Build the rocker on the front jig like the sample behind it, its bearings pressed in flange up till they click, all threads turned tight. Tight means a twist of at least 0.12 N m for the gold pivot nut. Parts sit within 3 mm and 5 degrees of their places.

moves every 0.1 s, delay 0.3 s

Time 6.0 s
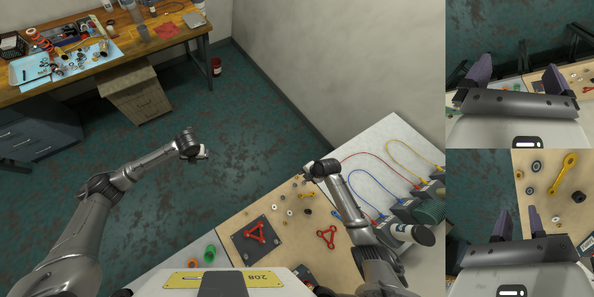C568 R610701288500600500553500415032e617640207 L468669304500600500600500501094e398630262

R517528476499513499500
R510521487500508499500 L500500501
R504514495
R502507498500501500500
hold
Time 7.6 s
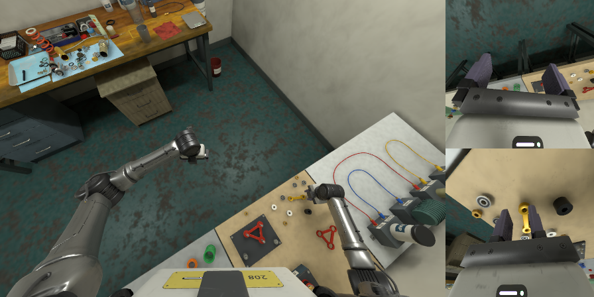C568 R620721267500600500516500401032e610643191 L468669305500600500600500501094e398630262

R495505500500501500500
R499502500
hold
hold
R501508500
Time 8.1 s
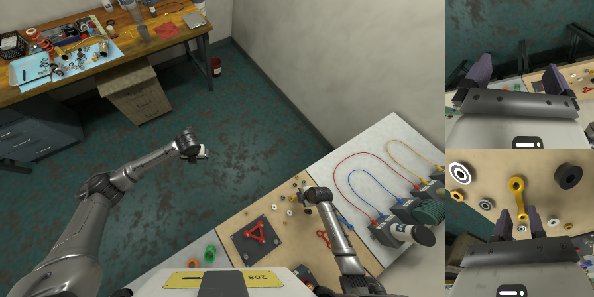C568 R608722264500600500512500401032e605646187 L468669305500600500600500501094e398630262

R501516499e499503505
R500521499500501500500
R500521499500501500477
R499517500
R499511501
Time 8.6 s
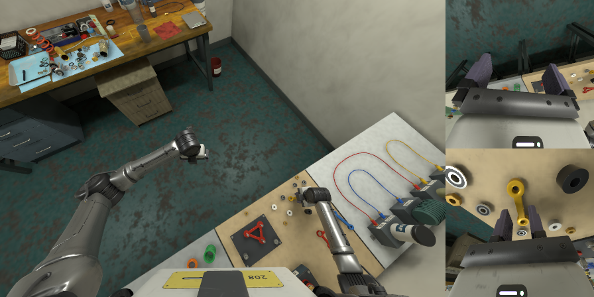C568 R608726264500600500512500401032e604647188 L468669305500600500600500501094e398630262

R500505500
hold
hold
hold
R498489498
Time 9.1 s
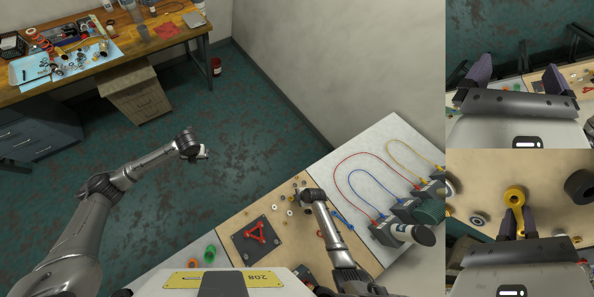C568 R608732264500600500511500401014e602649191 L468669305500600500600500501094e398630262

R495477494500500500495
R486470482500502500500
R474469470500504500500
R464476460500505501500
R460483456500505501500
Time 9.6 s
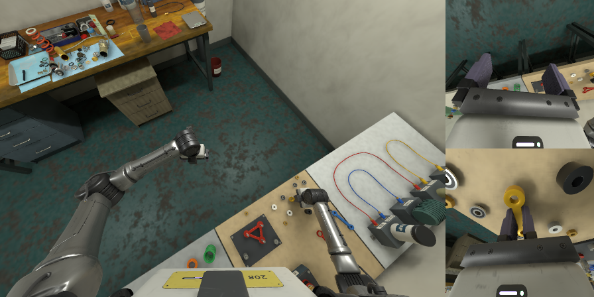C568 R607726262501600500511500401013e603647188 L468669305500600500600500501094e398630262

R459488454499505500500e479489456
R458489453499506500500e476487457
R458489453500506500500e473485457
R459489454500505500500
R460490455500505500500
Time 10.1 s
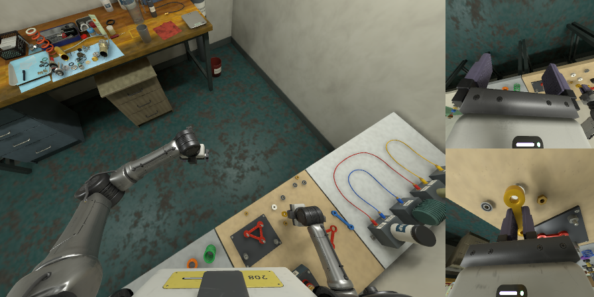C568 R587715240500600500502500400013e596642166 L468669305500600500600500501094e398630262

R463491458500505500500
R467495464500505500500
R474499471500504500500
R483503482
R491505490e496496496
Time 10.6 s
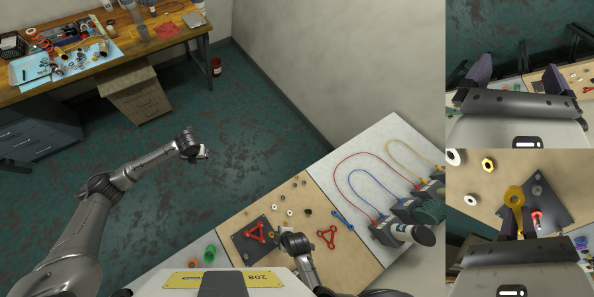C568 R567710217500600500492500400013e580633144 L468669305500600500600500501094e398630262

R497505496
hold
hold
hold
hold
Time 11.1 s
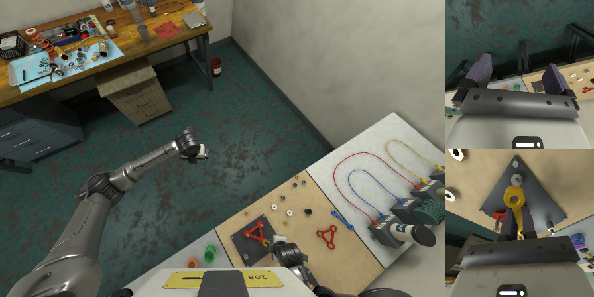C568 R560712210500600500489500401013e573628138 L468669305500600500600500501094e398630262

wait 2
R500504500
R500510500
R500515500
R500518500
R500522500
R500524500
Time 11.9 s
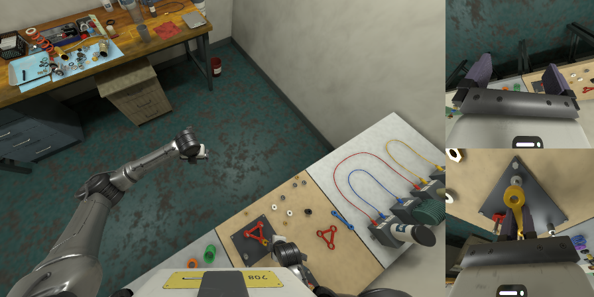C568 R560714210500600500489500401013e573629139 L468669305500600500600500501094e398630262

R500521500
R500514500
R500507500
hold
hold
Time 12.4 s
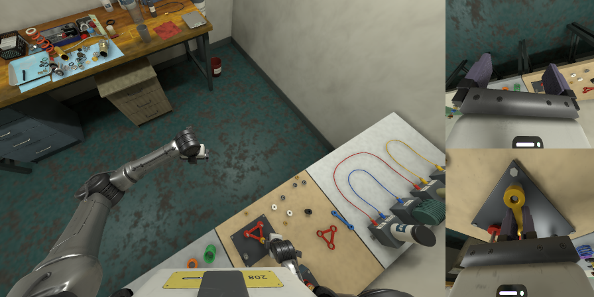C568 R560726210500600500489500401013e571633142 L468669305500600500600500501094e398630262

R500500500500501500512
hold
hold
hold
hold
hold
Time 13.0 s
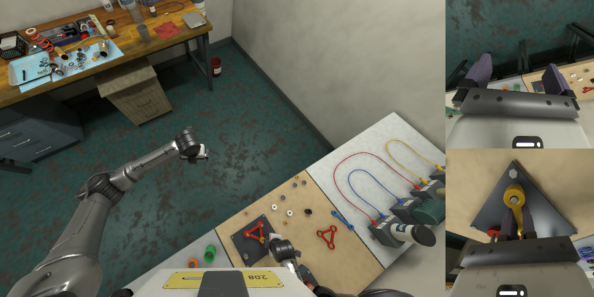C568 R560727210500600500489500401013e571634143 L468669305500600500600500501094e398630262

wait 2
R502489501e507496498
R505478503
R518475510500499500500
R531479518500498501522
R545487527500497500500
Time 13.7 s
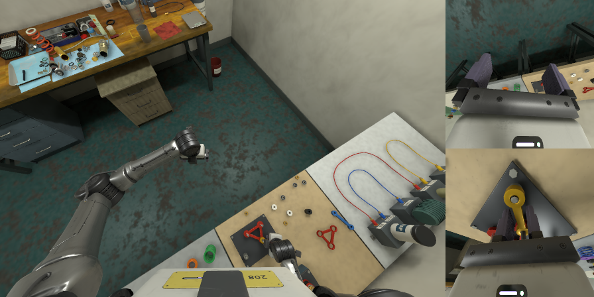C568 R560725210500600500489500401025e572633143 L468669305500600500600500501094e398630262

R551495531500497500500
R553501532500498500500e542507528
R553501532500498500500
R554501531500497500500
R553501531500497500500
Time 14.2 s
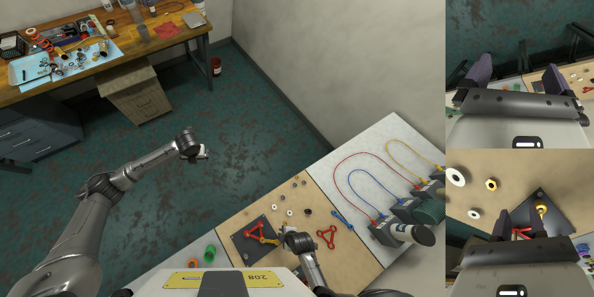C568 R578716220500600500492500400038e586633147 L468669305500600500600500501094e398630262

R552501530500498500500
R549501529500498500500
R540505524500498500500
R530508518
R518510510500499499500
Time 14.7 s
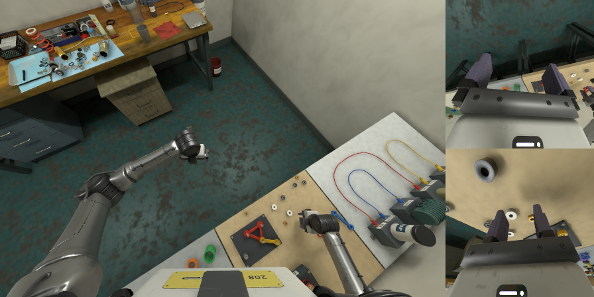C568 R606717237500600500497500400047e605635163 L468669305500600500600500501094e398630262

R508510505
R502507501
hold
hold
hold
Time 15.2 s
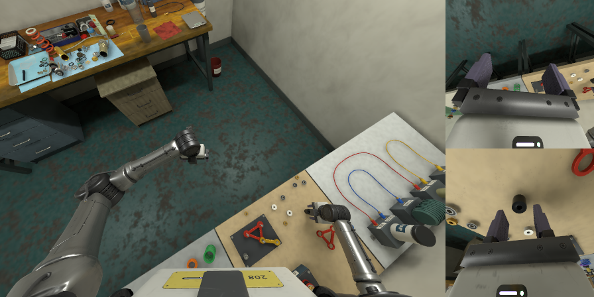C568 R620721245500600500499500400047e611637173 L468669305500600500600500501094e398630262

hold
R500512500e500502505
R500523500500500500476
R500523500
R499517500
R500509500
